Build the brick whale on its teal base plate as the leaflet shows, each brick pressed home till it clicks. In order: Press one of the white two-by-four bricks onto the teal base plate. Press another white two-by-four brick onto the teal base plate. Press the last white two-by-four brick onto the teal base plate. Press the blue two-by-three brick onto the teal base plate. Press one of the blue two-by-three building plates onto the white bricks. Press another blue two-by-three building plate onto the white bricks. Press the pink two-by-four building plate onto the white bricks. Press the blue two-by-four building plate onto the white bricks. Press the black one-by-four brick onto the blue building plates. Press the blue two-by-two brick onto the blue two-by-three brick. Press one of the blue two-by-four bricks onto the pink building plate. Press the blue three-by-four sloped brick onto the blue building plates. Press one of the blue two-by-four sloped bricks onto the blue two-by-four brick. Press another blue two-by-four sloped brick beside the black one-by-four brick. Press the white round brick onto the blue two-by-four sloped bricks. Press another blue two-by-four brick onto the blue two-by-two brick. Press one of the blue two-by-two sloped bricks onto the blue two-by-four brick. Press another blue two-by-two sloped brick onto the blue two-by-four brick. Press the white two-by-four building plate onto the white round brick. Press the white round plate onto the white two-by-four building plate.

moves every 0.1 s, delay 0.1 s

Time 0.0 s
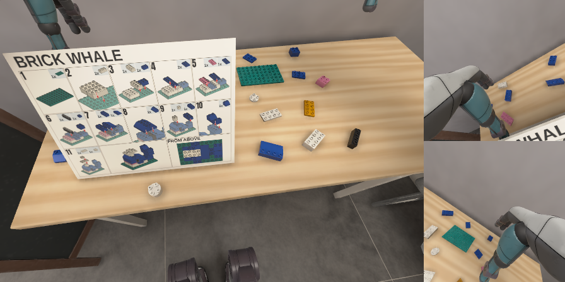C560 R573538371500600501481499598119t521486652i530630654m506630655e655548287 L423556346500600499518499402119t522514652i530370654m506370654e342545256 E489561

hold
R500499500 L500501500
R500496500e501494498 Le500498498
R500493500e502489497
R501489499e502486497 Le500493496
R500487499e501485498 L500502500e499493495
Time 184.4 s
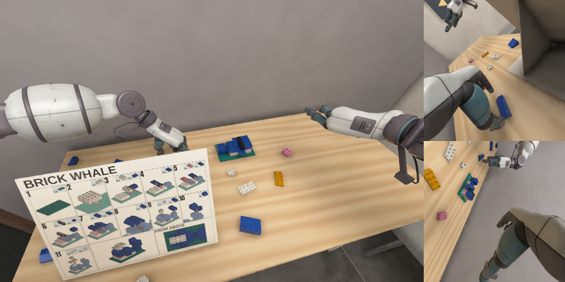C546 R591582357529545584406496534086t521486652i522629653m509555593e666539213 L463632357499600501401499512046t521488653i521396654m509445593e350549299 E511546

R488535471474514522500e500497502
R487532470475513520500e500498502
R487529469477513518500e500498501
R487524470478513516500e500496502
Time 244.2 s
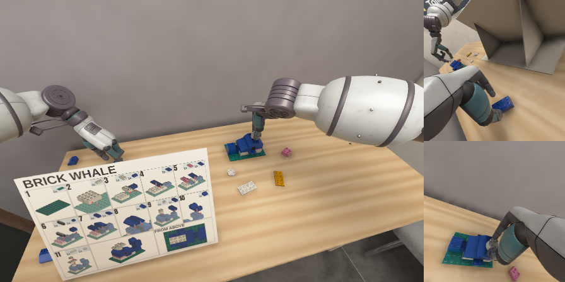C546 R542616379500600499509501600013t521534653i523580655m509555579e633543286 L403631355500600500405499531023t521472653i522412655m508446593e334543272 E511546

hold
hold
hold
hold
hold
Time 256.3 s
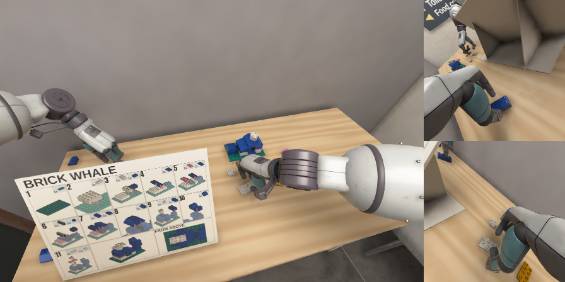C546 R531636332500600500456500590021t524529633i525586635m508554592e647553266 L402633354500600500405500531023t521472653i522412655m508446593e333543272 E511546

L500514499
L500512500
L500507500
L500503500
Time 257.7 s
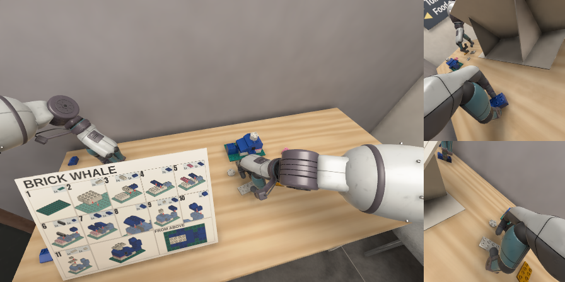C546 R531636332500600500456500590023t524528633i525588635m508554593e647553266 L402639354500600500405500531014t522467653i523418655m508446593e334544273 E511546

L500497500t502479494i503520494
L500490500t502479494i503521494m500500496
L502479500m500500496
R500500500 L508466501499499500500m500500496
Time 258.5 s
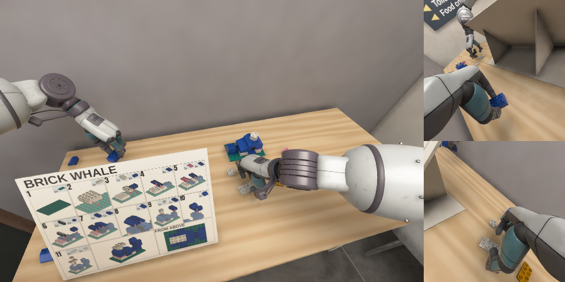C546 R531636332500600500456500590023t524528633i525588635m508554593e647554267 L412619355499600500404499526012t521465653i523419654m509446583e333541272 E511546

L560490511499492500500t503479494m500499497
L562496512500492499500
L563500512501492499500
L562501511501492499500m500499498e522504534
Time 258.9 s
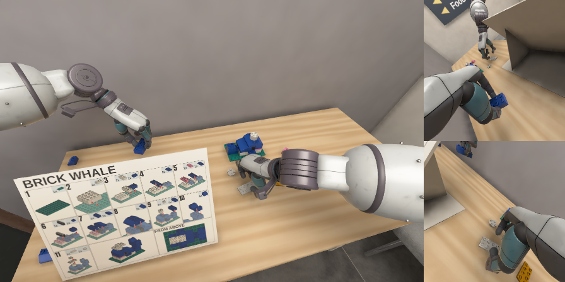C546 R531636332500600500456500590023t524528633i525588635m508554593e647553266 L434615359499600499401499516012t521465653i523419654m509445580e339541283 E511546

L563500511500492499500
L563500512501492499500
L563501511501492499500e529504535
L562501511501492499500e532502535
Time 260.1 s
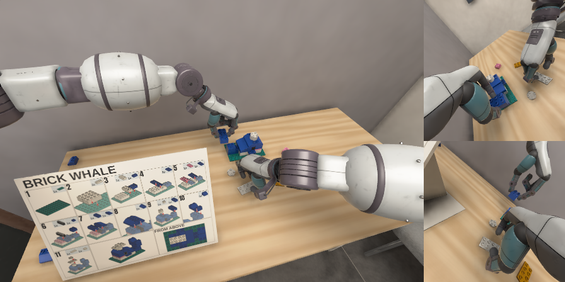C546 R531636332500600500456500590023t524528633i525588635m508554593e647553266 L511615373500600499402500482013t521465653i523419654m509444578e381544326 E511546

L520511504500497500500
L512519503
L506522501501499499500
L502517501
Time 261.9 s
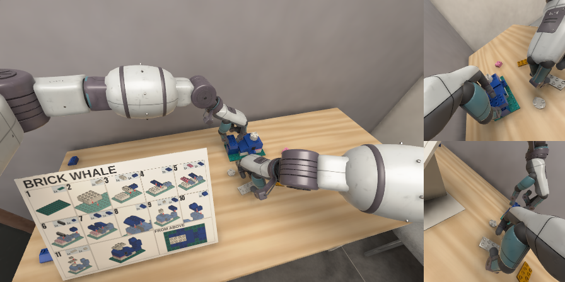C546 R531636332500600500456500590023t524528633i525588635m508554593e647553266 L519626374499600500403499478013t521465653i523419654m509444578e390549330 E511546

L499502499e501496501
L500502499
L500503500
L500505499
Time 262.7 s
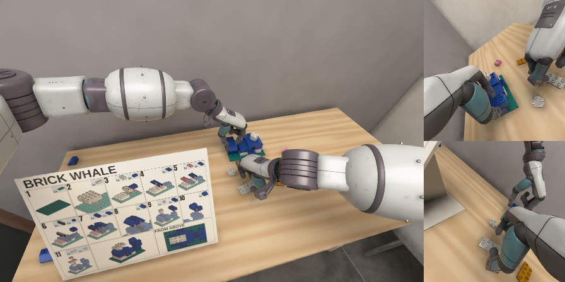C546 R531636332500600500456500590023t524528633i525588635m508554593e647553266 L519628374499600501403500477013t521465653i523419654m509444578e390549330 E511546

hold
L500506500t504475493i504524492
L500511500t504475492
L500513500t504474492
L500513500i504524492
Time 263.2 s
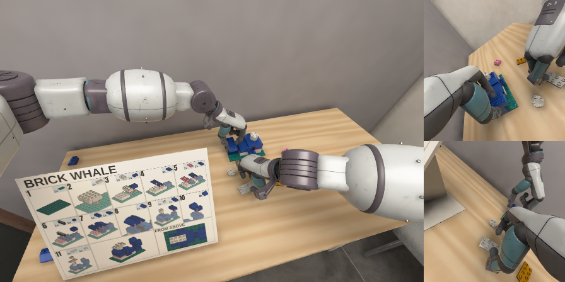C546 R531636333500600500456500590023t524528633i525588635m508554593e647554267 L519629374500600501403500477013t522465653i523420654m509444578e390550330 E511546

L500514500t502475492
L500513500
L500510500
L500508500
L500507500
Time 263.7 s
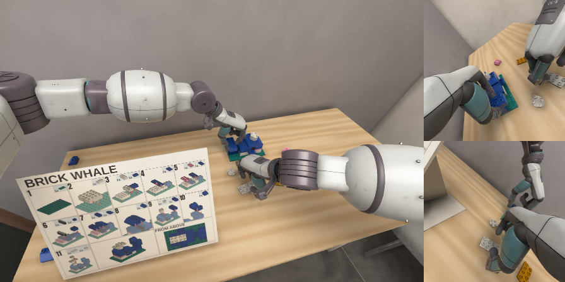C546 R531636333500600500456500590023t524528633i525588635m508554593e647554267 L519629374500600501403500477013t521465652i523420654m509444578e390550331 E511546

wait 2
L500504500t503474492i504525491
L500501500t502480495i503519494
L500500500t501493499i501507499
Lt500501500i500499500
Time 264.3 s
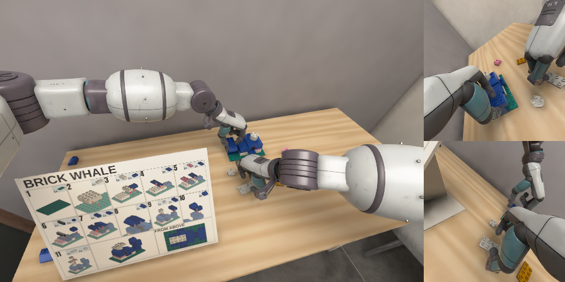C546 R531636332500600500456500590023t524528633i525588635m508554593e647553266 L519629374499600501403500477013t521465653i523420654m509444578e390550330 E511546

hold
hold
Lt500501500i500500499
Lt500503500i500498500
hold
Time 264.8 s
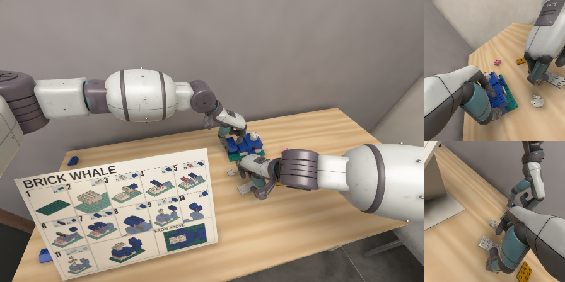C546 R531636332500600500456500590023t524528633i525588635m508554593e647553266 L519629374499600501403500477016t521468653i523417654m509444578e389550330 E511546

L500499500i500498500
L500492500m500501505
L499483500t500501500i499497500m500502509
L496473499t500505500i499494500m500502509e494484499
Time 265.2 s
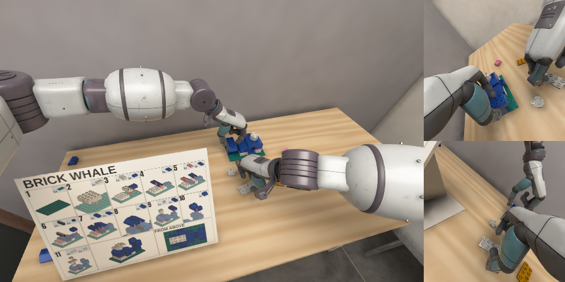C546 R531636332500600500456500590023t524528633i525588635m508554593e647553266 L519626374499600501403500477019t521470653i523415654m509445581e389549330 E511546

L490468498t501509500i499491500m500500508e488480496
L477475496t500511500i499490500m500500503
L463488494t500510500i499491500m500499504
L448497492i500494500
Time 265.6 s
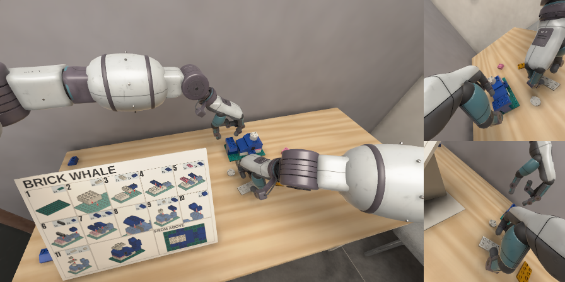C546 R530636332500600500456500590023t524528633i525588635m508554593e647553266 L512615372499600501403500477034t521479653i521404654m509446590e383543328 E511546

L439500490m500499503e452497466
L435500488e452495462
L435500487e454496459
L435501486e457498457
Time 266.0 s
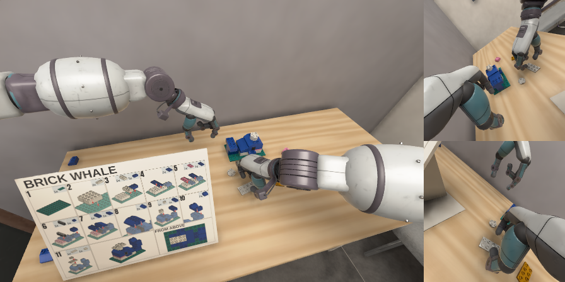C546 R531636332500600500456500590023t524528633i525588635m508554593e647553266 L490615369500600501403500477041t521484653i522400654m509445593e364542314 E511546

L436501486e460498455
L436501485e462496453
L436500484e465495451
L436501481e468496449
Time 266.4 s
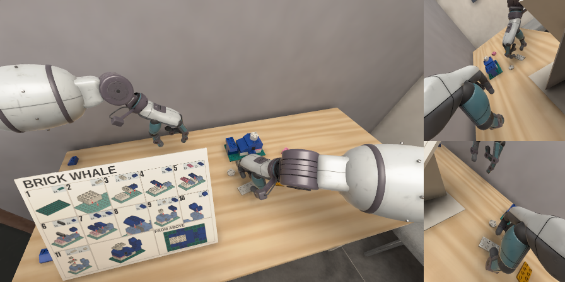C546 R531636332500600500456500590023t524528633i525588635m508554593e647553266 L458615362500600501403500477041t521484653i522400654m509445593e346540293 E511546

L436500480e472494449
L437501478
L438501476
L439501474499500501500
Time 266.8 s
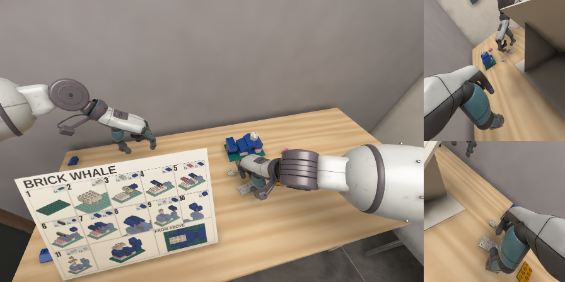C546 R531636332500600500456500590023t524528633i525588635m508554593e647553266 L435615354500600501403501477041t521484653i522400654m509445593e333538271 E511546

L440500473
L441500469
L443501467
L445501463499501501500e492494444
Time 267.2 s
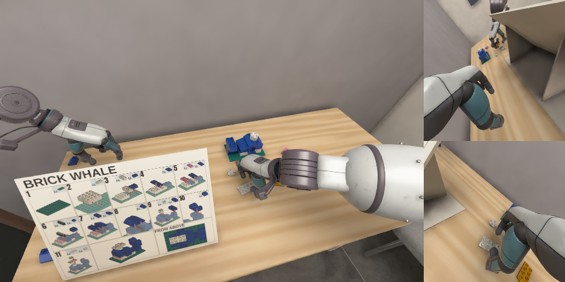C546 R531636332500600500456500590023t524528633i525588635m508554593e647553266 L409615342500600501403500477041t521484653i522400654m509445593e325534246 E511546

L448500460
L452500455
L456501451
L463500447e505491438
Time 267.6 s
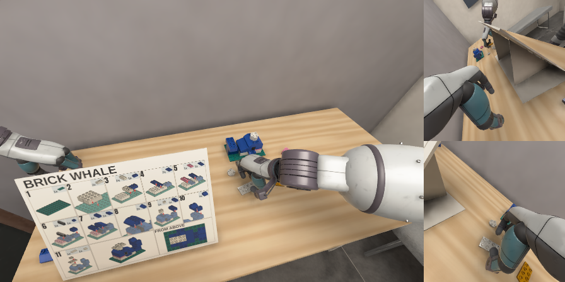C546 R531636332500600500456500590023t524528633i525588635m508554593e647553266 L384615322500600501403500477041t521484653i522400654m509445593e323531221 E511546

L470501443e509493437
L479502442e512492440
L487505444e515493447
L495513451e514493457
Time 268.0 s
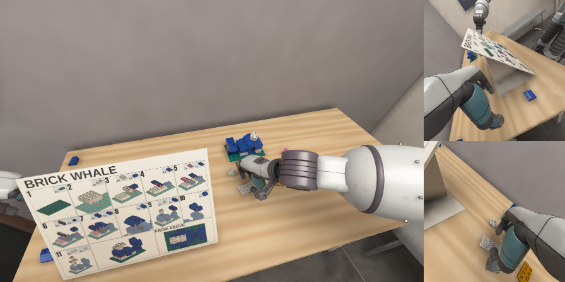C546 R531636333500600500456500590023t524528633i525588635m508554593e647554267 L373616298500600502403500477041t521484653i522400654m509445593e327528194 E511546

L500523457e512495468
L503529467e508498480
L503533474
L503526483
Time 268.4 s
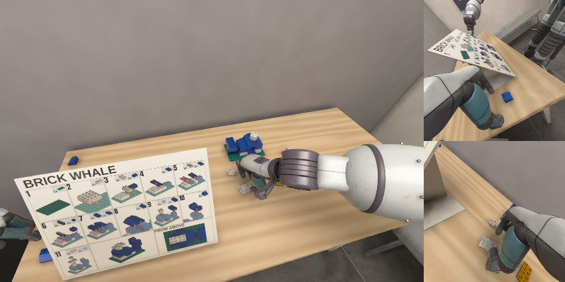C546 R531636332500600500456500590023t524528633i525588635m508554593e647553266 L373625281500600501403500477041t521484653i522400654m509445593e332525179 E511546

L502516490
L501507495
hold
hold
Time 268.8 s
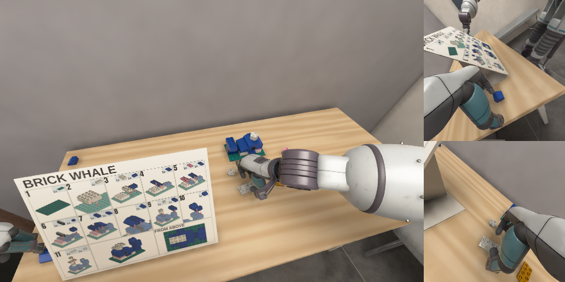C546 R531635332500600500456500590023t524528633i525588635m508554593e647553266 L374631277500600501403500477041t521484653i522400654m509445593e333525177 E511546

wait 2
L503501501
L507503501499501500500
L511504501
L513504502
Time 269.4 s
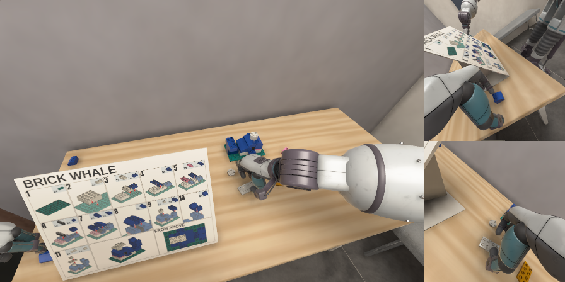C546 R531635332500600500456500590023t524528633i525588635m508554593e647553266 L375632277500600500402500478041t521484653i522400654m509445593e332525178 E511546

L512503502
L509504501
L505510500
L501516500
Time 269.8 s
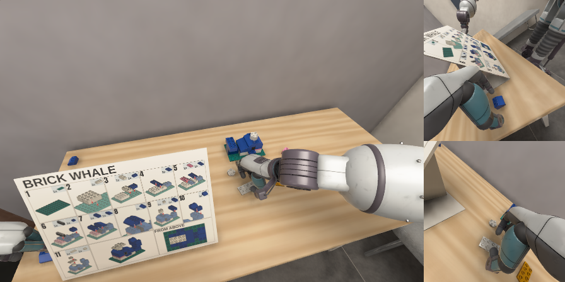C546 R531636332500600500456500590023t524528633i525588635m508554593e647553266 L380633278500600500402500478041t521484653i522400654m509445593e331525181 E511546

L500515500e498507506
L500511500
hold
hold
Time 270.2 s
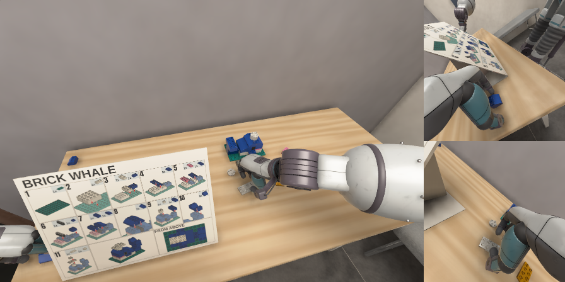C546 R531635332500600500456500590023t524528633i525588635m508554593e647553266 L380639277500600499402500478041t521484653i522400654m509445593e330527184 E511546

hold
hold
Lt500497500i500502500
Lt500494500i500505500
hold
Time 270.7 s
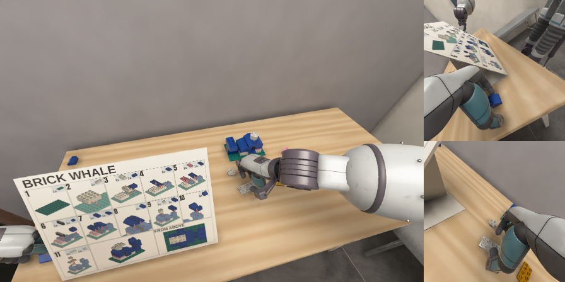C546 R531635332500600500456500590023t524528633i525588635m508554593e647553266 L380639278500600500402500478039t521483653i522401654m509445593e330527184 E511546

Lt500496500i500505500
Lt500497500i500504500
Lt500497500i500504500
Li500504500
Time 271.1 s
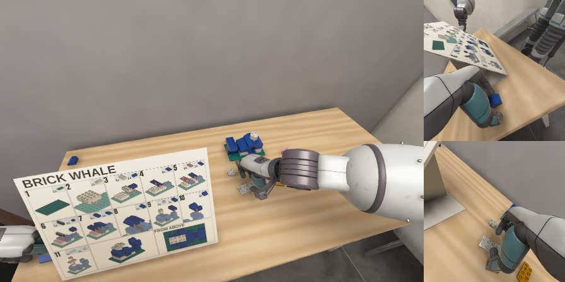C546 R531635332500600500456500590023t524528633i525588635m508554593e647553266 L380639278500600500402500478031t521477653i522407654m509445593e330527184 E511546

Lt500497500i500504500
Lt500497500i500504500
Lt500497500i500504500
Lt500497500i500504500
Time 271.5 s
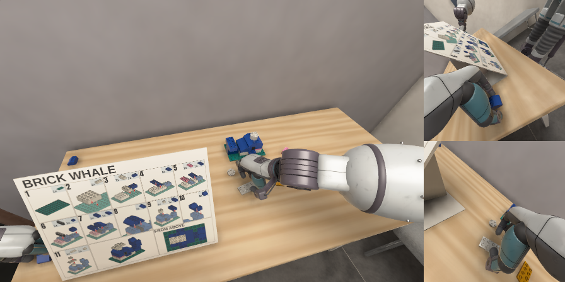C546 R531635332500600500456500590023t524528633i525588635m508554593e647553266 L380639278500600500402500478025t521474653i522411654m509445593e330527184 E511546

Lt500497500i500504500
Lt500497500i500504500
Lt500497500i500504500
Lt500497500i500504500
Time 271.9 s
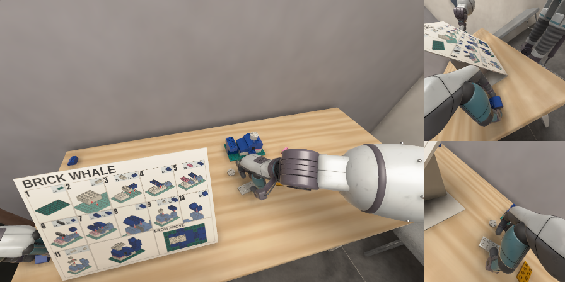C546 R531635332500600500456500590023t524528633i525588635m508554593e647553266 L380639278500600500402500478020t521471653i523415654m509445593e330527184 E511546

Lt500497500i500504500
Lt500496500i500504500
Lt501500500i500501500
Lt501493499i501508498m500500498
Lt501484496i502516495m500501496
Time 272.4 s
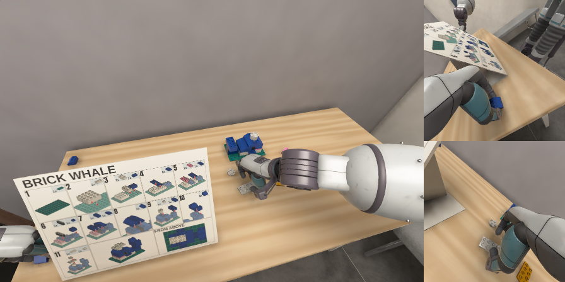C546 R531635332500600500456500590023t524528633i525588635m508554593e647553266 L380639278500600500402500478016t521469653i523419655m509445593e330527184 E511546

Lt501478494i503520493
L498496500m500500496
L495490500t502478494i503520493m500500496
L490483500i503520494m500500496
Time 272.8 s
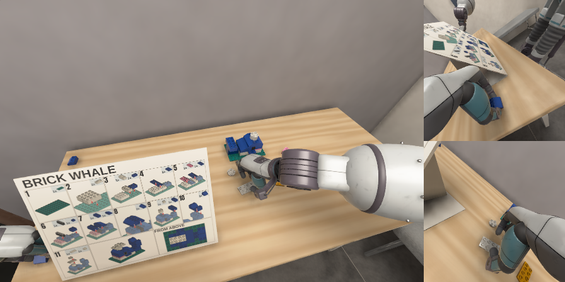C546 R531635332500600500456500590023t524528633i525588635m508554593e647553266 L380639278500600500402500478013t521467653i523421654m509446589e330527183 E511546

L487479501m500500496
L490479507m500500496
L495479516
L498471530m500500496e494504517
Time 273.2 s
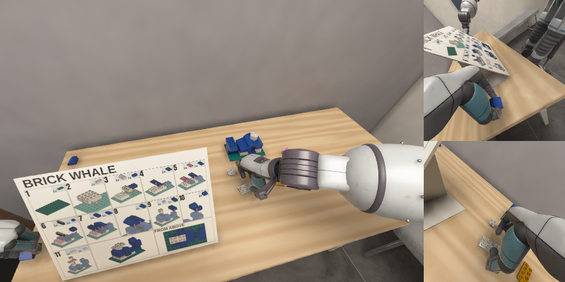C546 R531635332500600500456500590023t524528633i525588635m508554593e647553266 L376632278500600500402500478013t521467653i523421654m509446584e331525180 E511546

L500463544e490507528
L505468555
L511480561t503479494m500498498
L519491563
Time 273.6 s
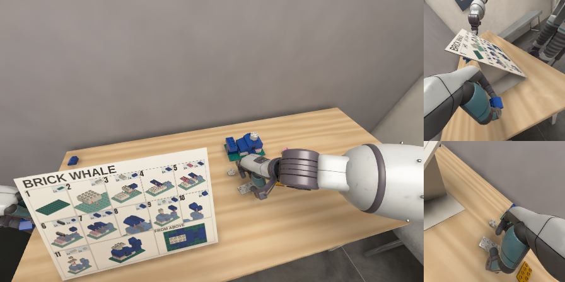C546 R531635332500600500456500590023t524528633i525588635m508554593e647553267 L376617296500600500402500478013t521467653i523421654m509446580e327527192 E511546

L526498561e490511565
L534500556e494512563
L540500552501500500500e498510562
L546501547
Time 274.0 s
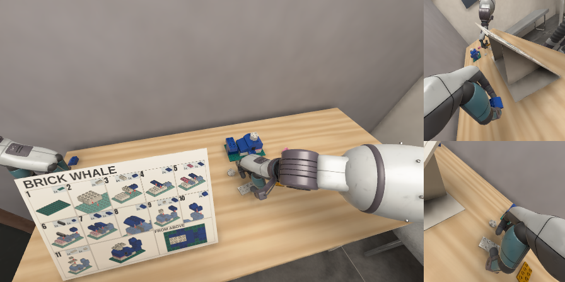C546 R531636332500600500456500590023t524528633i525588635m508554593e647553266 L386615322500600499402499479014t521467653i523421654m509444578e323531220 E511546

L550500543
L554500538
L556500534
L558501530501500499500
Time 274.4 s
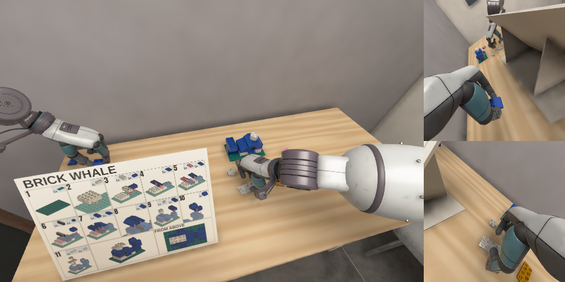C546 R531636332500600500456500590023t524528633i525588635m508554593e647553266 L407615341499600498402499479014t521467653i523421654m509444578e325535246 E511546

L560501528
L561501525e520506554
L562501523e523505553
L563500522e526503553
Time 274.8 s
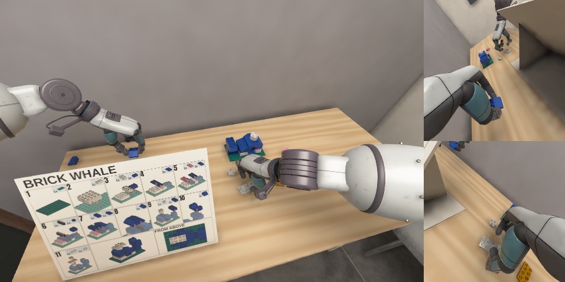C546 R531636332500600500456500590023t524528633i525588635m508554593e647553266 L432616353500600498402499479014t521466653i523421654m509444578e332538270 E511546

L563501519
L563500519
L563500518
L564501517e538503547
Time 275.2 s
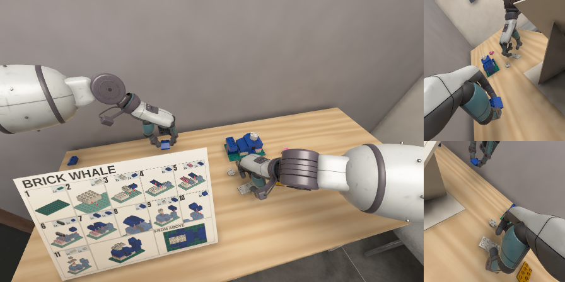C546 R531635332500600500456500590023t524528633i525588635m508554593e647553266 L459615362499600499402499479014t521466653i523421654m509444578e345540293 E511546

L564501517e542502546
L563500517e544502543
L561501516e546503540
L556501515e543502534
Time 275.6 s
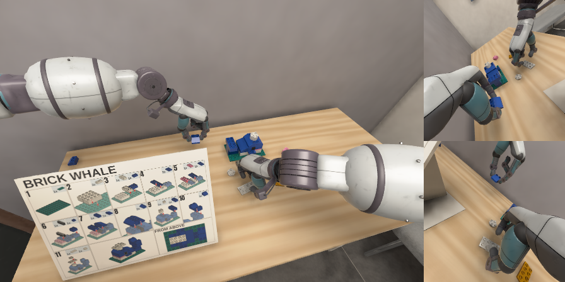C546 R531636332500600500456500590023t524528633i525588635m508554593e647553266 L483615368499600499402499479014t521466653i523421654m509444578e363542313 E511546

L550501514e539502528
L542500512501500499500e534502522
L534502509e528501517
L525508507
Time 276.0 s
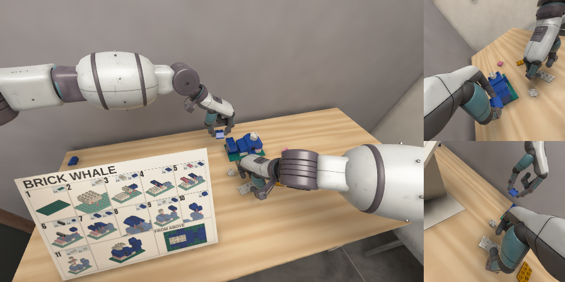C546 R531636332500600500456500590023t524528633i525588635m508554593e647553266 L506615375499600499402499479014t521466653i523421654m509444578e381543326 E511546

L519512505
L511513503
L505511501
L501507500
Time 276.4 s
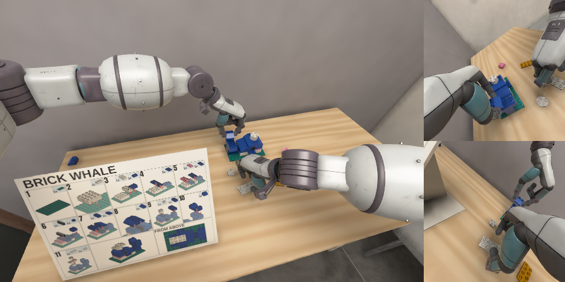C546 R531636332500600500456500590023t524528633i525588635m508554593e647553266 L517620378500600499402499479014t521466653i523421654m509444578e389545330 E511546

L500504500
hold
hold
hold
